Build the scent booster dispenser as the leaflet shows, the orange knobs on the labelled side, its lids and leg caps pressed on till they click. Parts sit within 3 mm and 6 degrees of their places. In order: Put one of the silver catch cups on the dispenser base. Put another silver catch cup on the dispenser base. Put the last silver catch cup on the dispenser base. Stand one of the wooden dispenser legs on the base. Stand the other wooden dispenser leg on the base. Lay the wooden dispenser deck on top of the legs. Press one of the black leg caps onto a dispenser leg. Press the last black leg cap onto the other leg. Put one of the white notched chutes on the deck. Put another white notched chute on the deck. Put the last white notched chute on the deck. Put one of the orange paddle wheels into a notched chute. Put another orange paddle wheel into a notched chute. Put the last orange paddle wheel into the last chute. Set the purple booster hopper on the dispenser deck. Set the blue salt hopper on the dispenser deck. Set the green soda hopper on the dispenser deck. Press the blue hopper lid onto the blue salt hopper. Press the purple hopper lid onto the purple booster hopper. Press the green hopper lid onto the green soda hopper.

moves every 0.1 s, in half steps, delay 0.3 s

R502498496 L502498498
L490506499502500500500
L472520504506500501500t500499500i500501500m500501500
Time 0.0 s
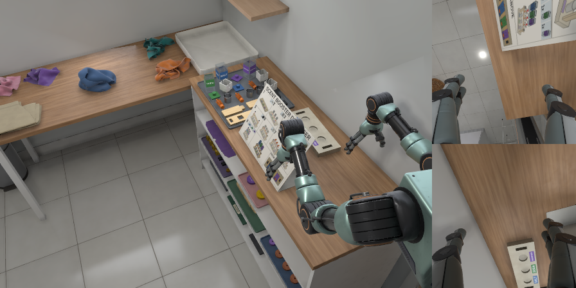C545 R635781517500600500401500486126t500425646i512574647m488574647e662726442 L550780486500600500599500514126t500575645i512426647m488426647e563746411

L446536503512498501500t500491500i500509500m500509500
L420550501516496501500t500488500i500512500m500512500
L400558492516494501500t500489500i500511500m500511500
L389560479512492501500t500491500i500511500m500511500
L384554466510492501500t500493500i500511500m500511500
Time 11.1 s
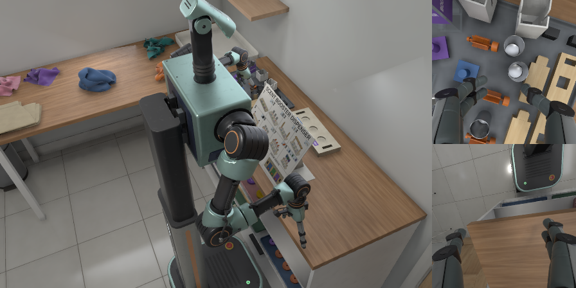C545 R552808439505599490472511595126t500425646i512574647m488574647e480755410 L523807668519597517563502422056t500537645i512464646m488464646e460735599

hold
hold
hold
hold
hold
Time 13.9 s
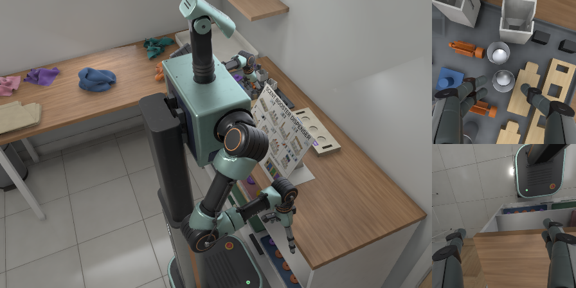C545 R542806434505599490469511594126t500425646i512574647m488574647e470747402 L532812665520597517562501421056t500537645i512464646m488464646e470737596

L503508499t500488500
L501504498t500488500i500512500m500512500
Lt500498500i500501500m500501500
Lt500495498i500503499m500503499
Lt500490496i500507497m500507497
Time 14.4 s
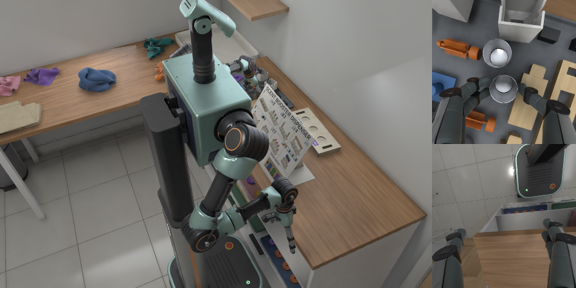C545 R542806434505599490469511594126t500425646i512574647m488574647e470747402 L533819666520596517562501421039t500529646i512472647m488472647e476736596

Lt500487496i500510497m500510497
hold
Lt500487497i500510498m500510498
hold
hold
hold
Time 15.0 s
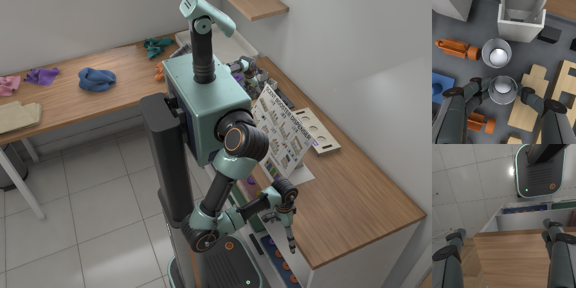C545 R542806434505599490469511594126t500425646i512574647m488574647e470747402 L533819666520596517562501422034t500526645i512475646m488475646e477736596

L498498499
L499498502
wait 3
L499482497
L505466493
L527464465497504501500
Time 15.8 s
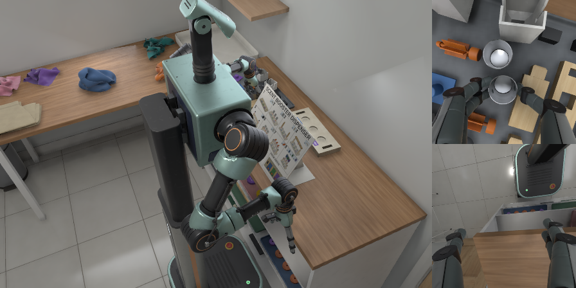C545 R542806434505599490469511594126t500425646i512574647m488574647e470747402 L533819667520596517562501422034t500525645i512475646m488475646e477736596

L554468432496508501500
L578464413496512501500
L585456412495512502500
L590444411496512501500
L586440414497510501500
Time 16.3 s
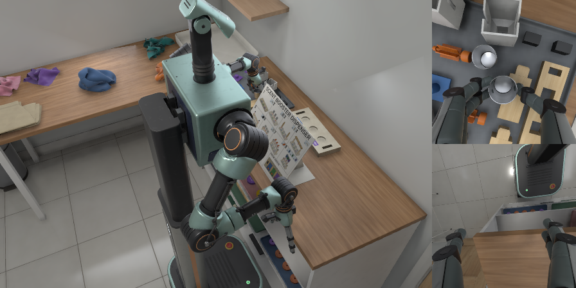C545 R542806434505599490469511594126t500425646i512574647m488574647e470747402 L540813660520597515560500420034t500525645i512475646m488474646e475739594

L585446412497510501500
L586458410500510500500
L590482405501510498500
L590504403500510500500
L584524403500510500500
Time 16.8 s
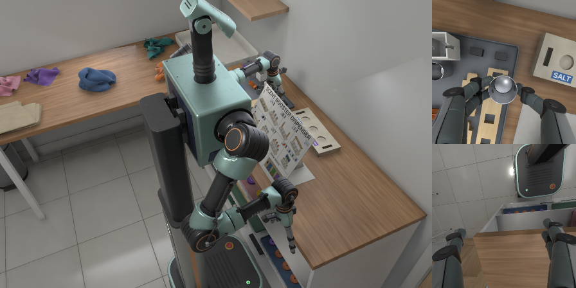C545 R542806434505599490469511594126t500425646i512574647m488574647e470747402 L563800637520597510551499414034t500525645i512475646m488475646e486742585

L583534400501512498500
L578534396503514499500
L574524395505516498500
L564510406505514498500
L550502427503512497500
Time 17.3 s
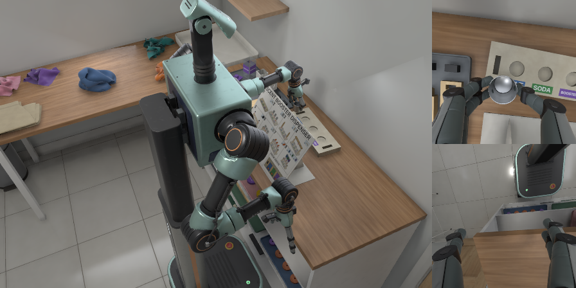C545 R542806434505599490469511594126t500425646i512574647m488574647e470747402 L586803612521597509543499410034t500525645i512475646m488475646e503742569

L528508459
L507518486
L498514499
L497504501
hold
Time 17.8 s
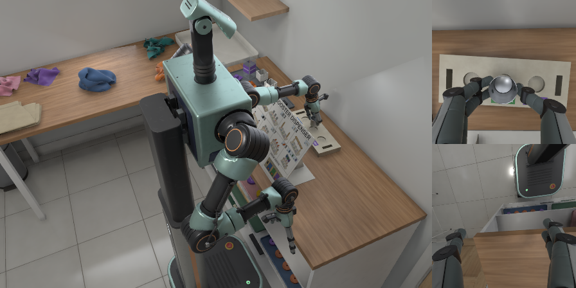C545 R542806434505599490469511594126t500425646i512574647m488574647e469747402 L602807591523597509532501405034t500525645i512475646m488475646e514738558

hold
L498498499
R498498499 L497502501
L496506501
L496510501
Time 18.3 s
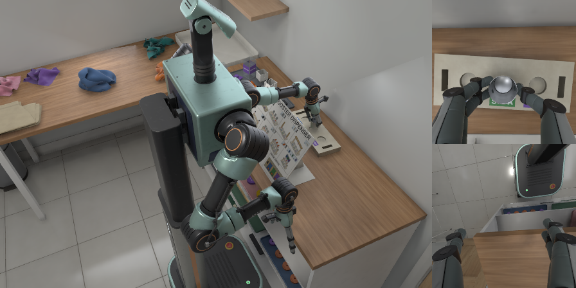C545 R542806434505599490469511594126t500425646i512574647m488574647e470747402 L602809591524597509533501405034t500525645i512475646m488475646e515737558

L496510499499502502500
L498508499
L498508499500500500500
L498510499
L498510499
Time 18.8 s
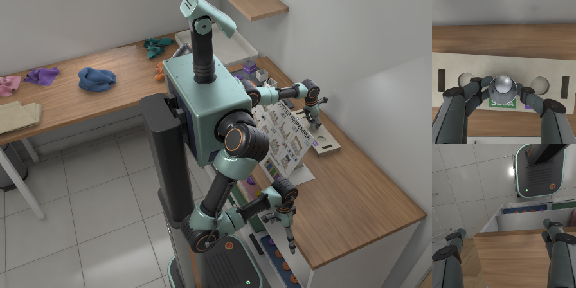C545 R542806434505599490469511594126t500425646i512574647m488574647e470747402 L601812591523597509532501405034t500525645i512475646m488475646e515737558

L498508499
L498508499
L497506501
L499506502
hold
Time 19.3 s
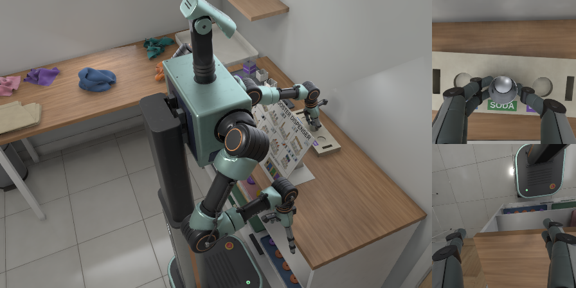C545 R542806434505599490469511594126t500425646i512574647m488574647e470747402 L601814591523597509532501405033t500525645i512475646m488475646e516735559

L499504502
Lt500490497i500507498m500508498
L499502502t500496499i500503499m500503499
L499498502t500501500i500499500m500499500
Lt500502500i500498500m500498500
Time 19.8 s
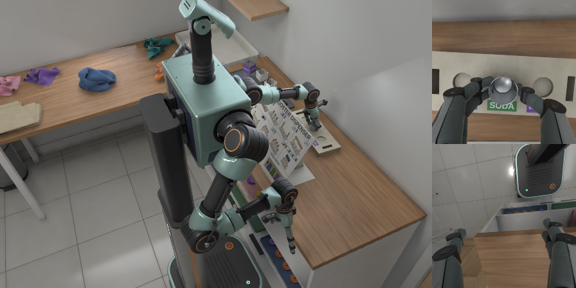C545 R542806434505599490469511594126t500425646i512574647m488574647e470747402 L601815591523597509532501405033t500526645i512476646m488475646e517734559

Lt500503500i500497500m500497500
Lt500503500i500495500m500496500
Lt500505499i500495500m500494500
Lt500504500m500496501
Li500497500
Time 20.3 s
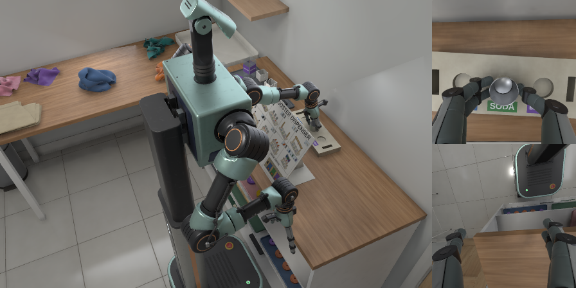C545 R543806434505599490469511594126t500425646i512574647m488574647e470747402 L602815591523597509532501405038t500529646i512474646m488473646e517735559

hold
L496498499
hold
hold
hold
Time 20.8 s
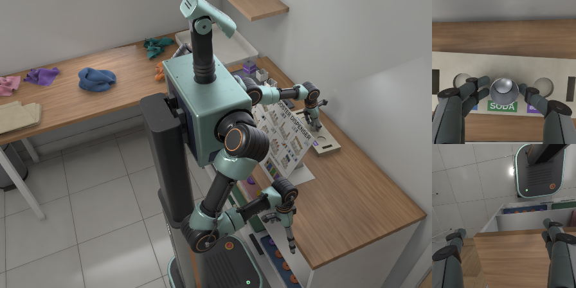C545 R542806434505599490469511594126t500425646i512574647m488574647e470747402 L602815591523597509532501405048t500533646i512468646m488467647e517735559

L496488499
L492474499
L481460506501506503500
L467448520501512503500t500504500i500496501m500496500
L444448550504530508500
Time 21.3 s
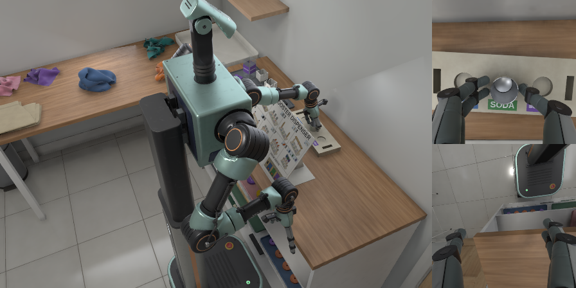C545 R542806434505599490469511594126t500425646i512574647m488574647e470747402 L601813591523597509532501405049t500533646i512468646m488468647e516736559

L425458577506546513500
L414468590506558513500i500498500
L411476587504562512500
L409488580504562512500
L411496576505562510500
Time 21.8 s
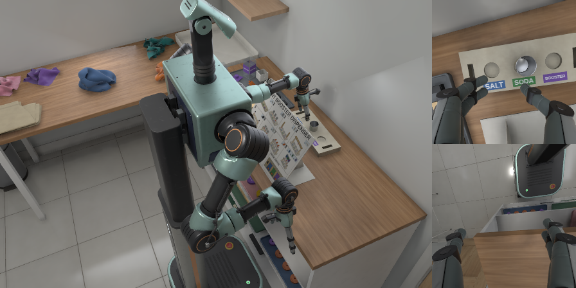C545 R542806434505599490469511594126t500425646i512574647m488574647e470747402 L586801605518598506500507400056t500537646i512464647m488464647e503744566

L410504572505562510500
L406506572505564510500
L406506570504562508500
L405506570502562505500
L403504567502562505500
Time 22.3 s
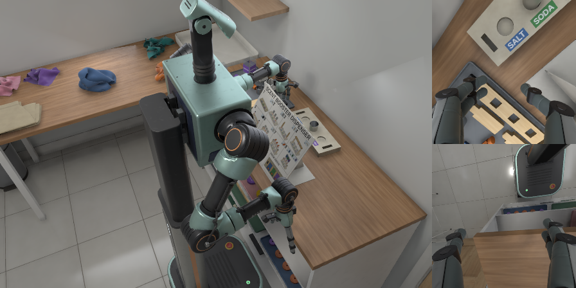C545 R542806434505599490469511594126t500425646i512574647m488574647e470747402 L564801624512599502450508414056t500537646i512464647m488464647e491744579

L401502568502564505500
L398500565502564505500
L398500559502562505500
L390502556502564505500
L388502551503564503500
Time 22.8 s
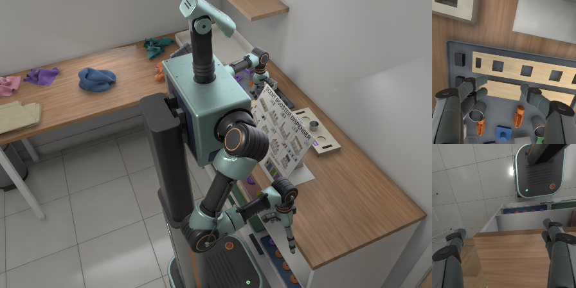C545 R542806434505599490469511594126t500425646i512574647m488574647e470747402 L538802642507600499411506455056t500537646i512464647m488464647e474741592

L382504549501564503500
L384506543501560503500
L400508536504552501500
L422508527504544501500
L457514514502526501500
